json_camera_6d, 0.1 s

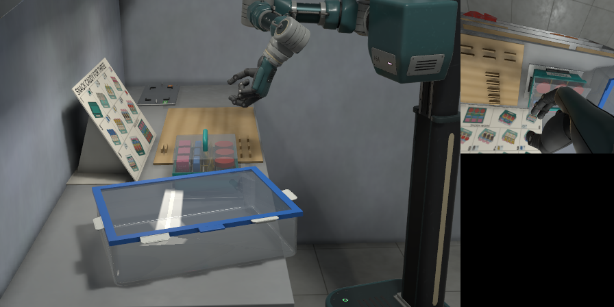R 9 -174 1744, -89 15 43, 16 99 -2, 28, tips 15 25 124, 23 68 125, 6 68 125, -10 40 66, -21 39 60. Base. Camera 644, -2 -94 -33
{"arm": {"position": [0.009, -0.174, 1.744], "rotation": [0.427, -0.049, 0.903, 0.159, 0.987, -0.022], "gripper": 0.028, "thumb": [0.015, 0.025, 0.124], "index": [0.023, 0.068, 0.125], "middle": [0.006, 0.068, 0.125], "ring": [-0.010, 0.040, 0.066], "little": [-0.021, 0.039, 0.060]}, "base": [0.000, 0.000, 0.000]}

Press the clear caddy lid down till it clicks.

{"arm": {"position": [0.010, -0.174, 1.744], "rotation": [0.428, -0.048, 0.903, 0.158, 0.987, -0.022], "gripper": 0.028, "thumb": [0.014, 0.025, 0.124], "index": [0.024, 0.068, 0.125], "middle": [0.006, 0.069, 0.125], "ring": [-0.010, 0.041, 0.066], "little": [-0.021, 0.039, 0.060]}, "base": [0.009, 0.036, -0.004]}
